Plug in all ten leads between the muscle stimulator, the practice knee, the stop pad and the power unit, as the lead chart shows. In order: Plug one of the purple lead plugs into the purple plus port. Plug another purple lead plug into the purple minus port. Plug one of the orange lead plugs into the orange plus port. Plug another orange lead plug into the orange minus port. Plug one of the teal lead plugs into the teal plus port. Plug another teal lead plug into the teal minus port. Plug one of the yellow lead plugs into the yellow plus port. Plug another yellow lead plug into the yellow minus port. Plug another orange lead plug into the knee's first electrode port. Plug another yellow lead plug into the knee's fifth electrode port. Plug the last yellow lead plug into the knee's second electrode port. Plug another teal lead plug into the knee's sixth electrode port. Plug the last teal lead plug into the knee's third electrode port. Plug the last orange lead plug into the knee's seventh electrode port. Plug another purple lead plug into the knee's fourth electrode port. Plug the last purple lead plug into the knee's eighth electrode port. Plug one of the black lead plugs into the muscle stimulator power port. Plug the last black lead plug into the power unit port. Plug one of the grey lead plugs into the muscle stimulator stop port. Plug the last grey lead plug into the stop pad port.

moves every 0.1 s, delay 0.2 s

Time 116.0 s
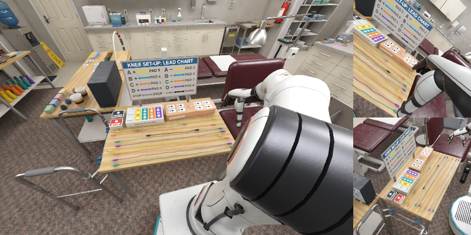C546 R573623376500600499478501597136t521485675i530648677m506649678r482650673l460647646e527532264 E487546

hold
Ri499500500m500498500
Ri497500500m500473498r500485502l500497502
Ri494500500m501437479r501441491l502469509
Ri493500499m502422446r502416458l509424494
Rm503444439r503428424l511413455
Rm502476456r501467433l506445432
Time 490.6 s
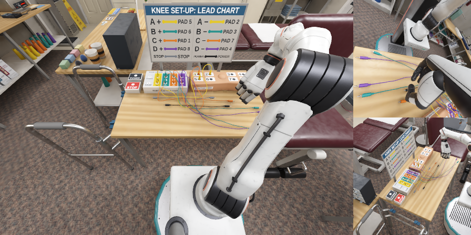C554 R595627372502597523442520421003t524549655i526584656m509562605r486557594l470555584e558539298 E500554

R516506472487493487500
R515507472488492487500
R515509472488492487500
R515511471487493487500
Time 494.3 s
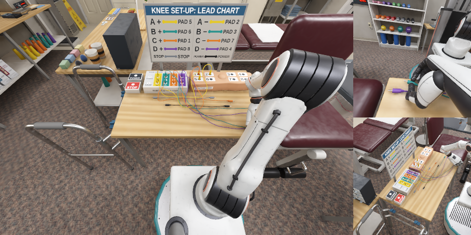C554 R621657335544589487472500404000t525552654i526580656m509562602r486557591l470556582e559541303 E500554

Rm500500496r500501496l500501497
R499501499t500506498i501494498m500500496r500501496l500501497
R499494499t500512495i502488494m500501497
R499485500t502519491i504482490m500501497r500501497l500501498
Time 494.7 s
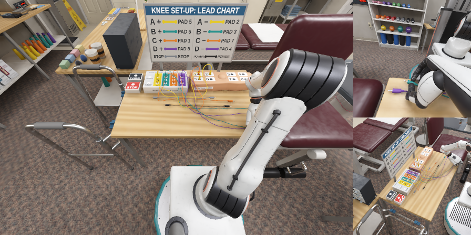C554 R621657335544589487472500404000t525552654i526580656m509562597r486557587l470557578e559541303 E500554

R499475502501500501500t502516493i503485492m500501497r500501497l500501497
R496467504503502503500m500501496
R493460509507504506500t502517491i503484491r499501497l500501498
R491458514509506509500t502519490i504482490r499502498
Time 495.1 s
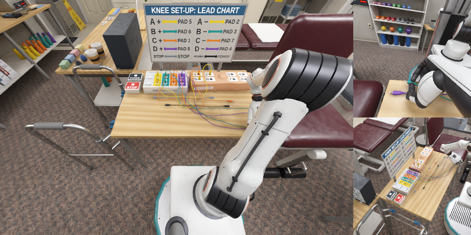C554 R620651335543589488472500404000t525553654i526579656m509563592r486559583l469559575e557539300 E500554

R489464516510507511500
R487472518511507511500r500502499
R486476521512507511500i504482489
R484479523512507512500
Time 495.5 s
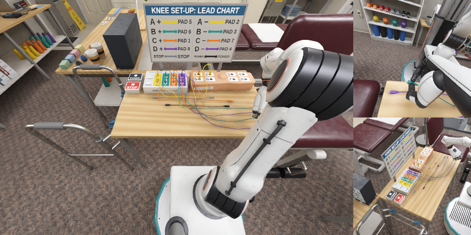C554 R617637340533594495466507406000t525553654i526579656m509563590r486560580l469560573e555536293 E500554

R483481525512507512500
R482484525512507512500
R482487526512507512500
R481489526513507512500
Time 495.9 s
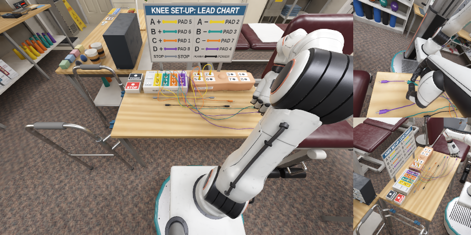C554 R608626352515598511452517414000t525553655i526579656m509563590r486561580l469560573e556536291 E500554

R481491526513507512500
R481491527513507512500
R481493528513507512500
R480494527513507512500
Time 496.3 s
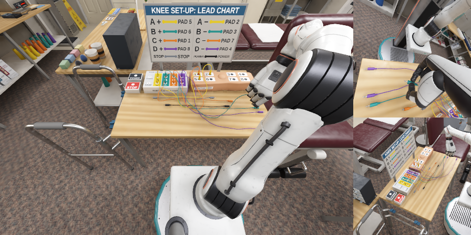C554 R599621365500596527440522423000t525553655i526579656m509563590r486561580l469560573e558536291 E500554

R480495527513507513500
R480495527513507513500
R481497527514507512500
R480497527514508512500
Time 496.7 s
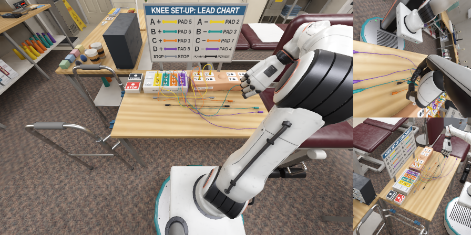C554 R591618376489590542429523433000t525553655i526579656m509563590r486561580l469560573e559536292 E500554

R480498527514508512500
R480498527514507512500
R480499527513507512500
R479500527513507512500
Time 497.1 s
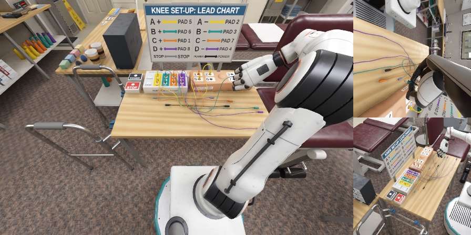C554 R581617392479576561417519447000t525553655i526579656m509563590r486561580l469560573e559536291 E500554

R479501527514507512500
R480502527514508512500
R481503527513508512500
R480505528513507512500
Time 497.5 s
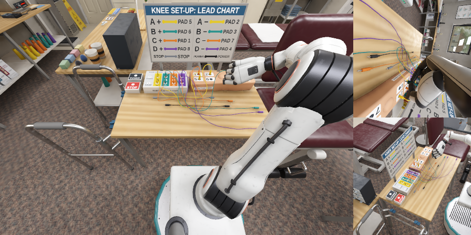C554 R572616405474560576410513459000t525554655i526579656m509563590r486561580l469560573e559537292 E500554

R477508532512507511500
R478511532510506508500
R483513527506503505500
R489513520503502503500
